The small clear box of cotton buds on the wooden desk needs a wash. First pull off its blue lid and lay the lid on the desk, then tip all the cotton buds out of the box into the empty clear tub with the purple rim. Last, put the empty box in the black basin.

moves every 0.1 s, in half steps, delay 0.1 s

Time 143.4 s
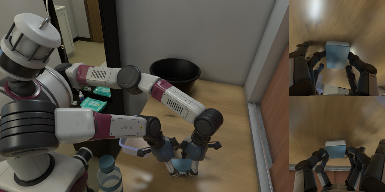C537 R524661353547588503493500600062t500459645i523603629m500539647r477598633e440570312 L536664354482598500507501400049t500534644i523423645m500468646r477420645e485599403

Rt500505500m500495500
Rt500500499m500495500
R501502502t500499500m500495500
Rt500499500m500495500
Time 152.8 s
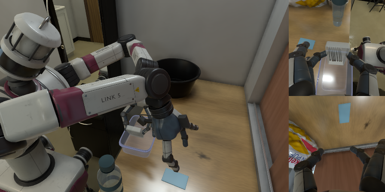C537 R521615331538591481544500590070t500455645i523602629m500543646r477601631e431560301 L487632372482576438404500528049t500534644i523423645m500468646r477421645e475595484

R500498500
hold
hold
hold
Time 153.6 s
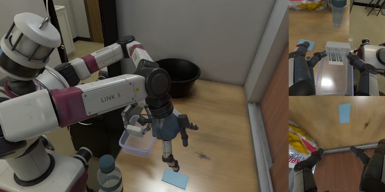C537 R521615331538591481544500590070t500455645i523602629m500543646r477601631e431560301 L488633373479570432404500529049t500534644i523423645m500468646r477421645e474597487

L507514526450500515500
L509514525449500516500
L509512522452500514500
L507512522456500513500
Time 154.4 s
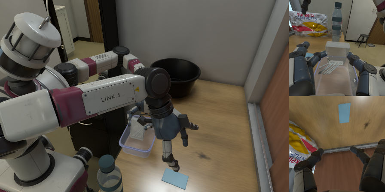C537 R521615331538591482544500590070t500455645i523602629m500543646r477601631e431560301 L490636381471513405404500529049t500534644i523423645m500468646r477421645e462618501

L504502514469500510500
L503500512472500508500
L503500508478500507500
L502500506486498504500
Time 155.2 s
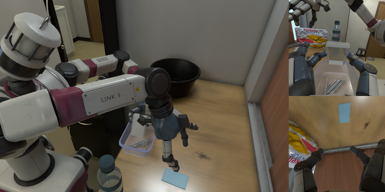C537 R521615331538591481544500590070t500455645i523602629m500543646r477601631e431560301 L491636385472486405404500528049t500534644i523423645m500468646r477421645e461625501

Lt500471491m500543481r500499499
hold
hold
Lr500502500
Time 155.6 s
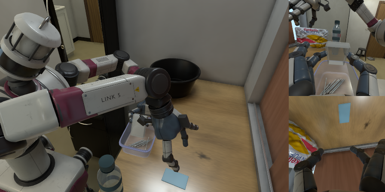C537 R521615331538591481544500590070t500455645i523602629m500543646r477601631e431560301 L491636385472486405404500528049t500535644i523423645m500468646r477420644e461625501

L500498500
L502492506508500497500
L505486516517500494500
L509474530533500489500
R498500501 L511464540545502486500
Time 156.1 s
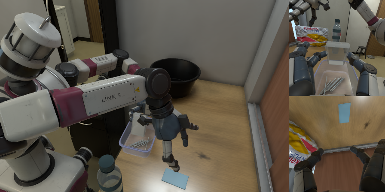C537 R521615331538591481544500590070t500455645i523602629m500543646r477601631e431560301 L492635386472492404404500528049t500535644i523423645m500468646r477422645e459622503

L514458545554502485500
R500500500 L515456547556500484500
L515456547556498484500
L515458547558500483500e514470489
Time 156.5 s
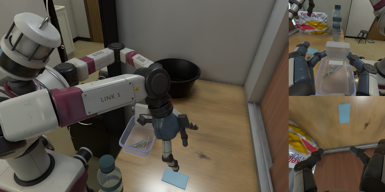C537 R521615331538591481544500590070t500455645i523602629m500543646r477601631e431560301 L494628395472529408404500529049t500535644i523423645m500468646r477422645e456613506

L515460547558500483500e525472480
Re500506493 L517462549556500484500
L520468561551500487500
L525480574546500487500
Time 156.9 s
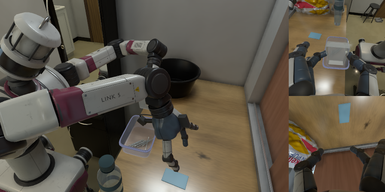C537 R521614331538591481544500590070t500455645i523602629m500543646r477601631e431560300 L498620406479566428404501528049t500535644i523423645m500468646r477422645e459607504

L528490589540502489500
L529498598536502489500
L531502601537502491500
L534504602537502491500
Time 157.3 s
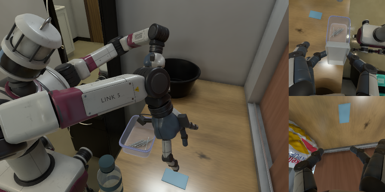C537 R521614331538591481544500590070t500455645i523602629m500543646r477601631e431560300 L504618425486585450404501527049t500535644i523423645m500468646r477422645e460603503

L531502601537502491500
L531502601536502489500
L531504601534502490500
L532506600535502492500e492486505
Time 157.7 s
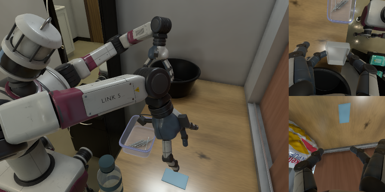C537 R521614331538591481544500590070t500455645i523602629m500543646r477601631e431560300 L511618446493596472404501527049t500535644i523423645m500468646r477422645e459601503

L532506600537502491500e487476506
Re497496502 L532504600537502491500e483468506
Re497496502 L531504601537502491500e483472506
Re498500501 L531506601537502491500e487484506
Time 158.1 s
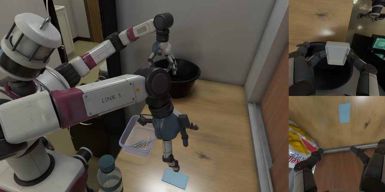C537 R521614331538591481544500590070t500455645i523602629m500543646r477601631e431560300 L518619468499600496404500527049t500535644i523423645m500468646r477422645e456597504

L537518592532502491500e496506505
L541528580525502494500
L546548561
L549570540502504499500
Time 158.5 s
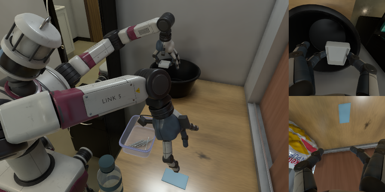C537 R521615330537591481544500590070t500455645i523602629m500543646r477601631e431560300 L525622488505598518404500527049t500535644i523423645m500468646r477422645e455596505

L544592522497504502500
L534604512497502502500
L519608504497502499500
L508608502
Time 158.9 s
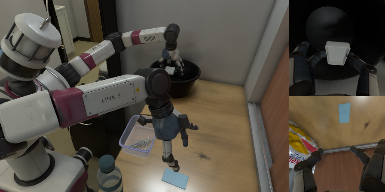C537 R521615331538591481544500590070t500455645i523602629m500543646r477601631e431560300 L534638495504598518404499527049t500535644i523423645m500468646r477422645e457599504

L504594500
L503574498
L501550497
L499534498
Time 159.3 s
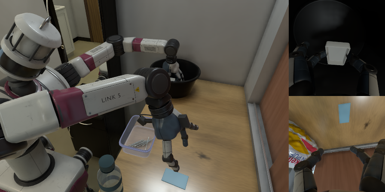C537 R521615331538591481544500590070t500455645i523602629m500543646r477601631e431560300 L536657495505598517404500528049t500535644i523423645m500468646r477422645e456603506

L500524500
L500518500
hold
hold
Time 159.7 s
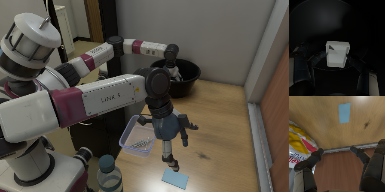C537 R521615331538591481544500590070t500455645i523602629m500543646r477601631e431560300 L536662495505598517404500528049t500535644i523423645m500468646r477422645e456605506

L500500500t500475493m500538485
L502498499t500489498m500517496
Lt500501500m500500501
L502498499t500502500m500499500
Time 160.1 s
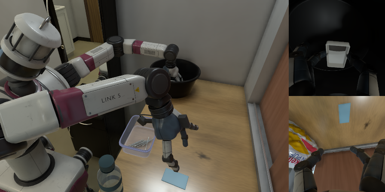C537 R521615331538591481544500590070t500455645i523602629m500543646r477601631e431560300 L536662495505598517404500528050t500535644i523423645m500467646r477422645e456605506

L500492500t500503500m500498500
L500482500t500503500m500497500
L498462501t500509500i500490495m500490500r500490495
L497444499i500483491m500491500r500486493
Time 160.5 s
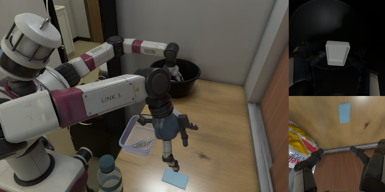C537 R521615331538591481544500590070t500455645i523602629m500543646r477601631e431560300 L536660495505598517404500528057t500538644i523423645m500464647r477422644e456604506

L497422499i500485492m500494500r500482490
L496408498i500485490r500488492e503482493
L495396496t500501500i500490492r500490492e510478489
L495396492499500503500i500493494
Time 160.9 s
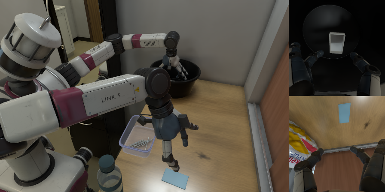C537 R521615331538591481544500590070t500455645i523602629m500543646r477601631e431560300 L535643495506598516404501529072t500546645i523403634m500457647r477403634e456601505

L499402477497500502500i500496496r500497497
L503416460495500503500
L505438437492500505500
L509456421489500505500
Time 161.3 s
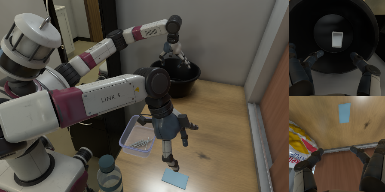C537 R521614331538591481544500590070t500455645i523602629m500543646r477601631e431560300 L535623488504599513404500529072t500546644i523398629m500457647r477405636e459594501

L508472426490500504500r500495496
L505484447494498502500
L502494473496500500500
Lr500496497
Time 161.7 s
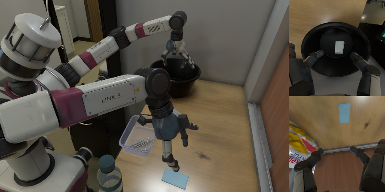C537 R521615331538591481544500590070t500455645i523602629m500543646r477601631e431560300 L536618475502600508404500528072t500546644i523398629m500457647r477402633e464588495

Lr500496496
hold
hold
L500500500
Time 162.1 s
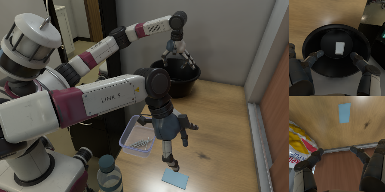C537 R521615331538591481544500590070t500455645i523602629m500543646r477601631e431560300 L536618475502600507404500529072t500546644i523398629m500457647r477399630e464588495

hold
hold
hold
hold
